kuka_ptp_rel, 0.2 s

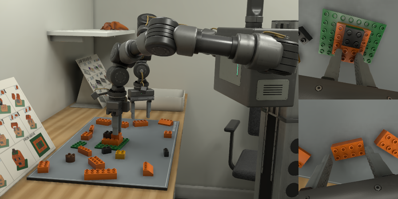R joints 108 35 -125 123 -62 0 -109, 439 -258 837, 0 0 -100, 98 21 0, 61. L joints 100 -6 -116 71 -67 18 -35, 565 0 847, 1 0 -100, -39 -92 0, 25. Torso joints 665. Base. Camera 668 1331 1242, -16 -97 -20, -99 16 2

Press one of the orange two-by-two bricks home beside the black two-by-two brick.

R: PTP_REL {A1 -1.44, A2 -0.23, A3 -0.25, A4 -0.65, A5 0.46, A6 -1.25, A7 -0.43}
L: PTP_REL {A1 0.01, A2 0.09, A3 0.04, A4 0.18, A5 0.02, A6 -0.08, A7 0.08}
L: GRIP(34.5)
